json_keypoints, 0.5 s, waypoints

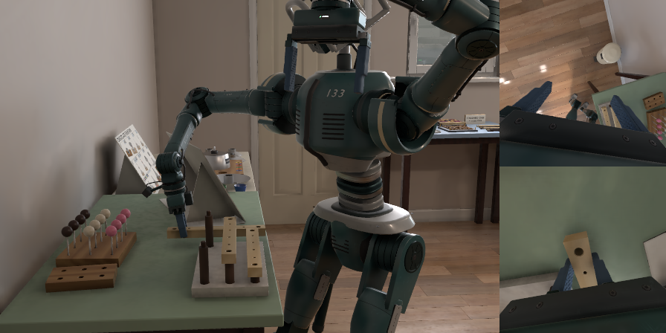R 324 -353 45, -13 9 -99, -54 -84 0, 34. L 452 352 508, 20 8 -98, 42 -91 1, 110. Base. Camera 1102 1010 567, -59 -78 -21, -80 60 -2
{"right": {"points": [340.6, -363.0, 163.7, 339.0, -330.2, 45.2, 309.8, -375.2, 45.3]}, "left": {"points": [428.0, 341.7, 625.1, 479.1, 292.7, 508.4, 424.1, 410.5, 507.4]}, "base": [0.0, 0.0, 0.000]}

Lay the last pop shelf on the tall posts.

{"right": {"points": [359.6, -312.4, 264.3, 348.3, -283.7, 146.0, 333.0, -327.5, 145.9]}, "left": {"points": [427.7, 341.8, 625.2, 478.8, 292.8, 508.5, 423.9, 410.6, 507.4]}, "base": [-0.2, 0.0, 0.000]}
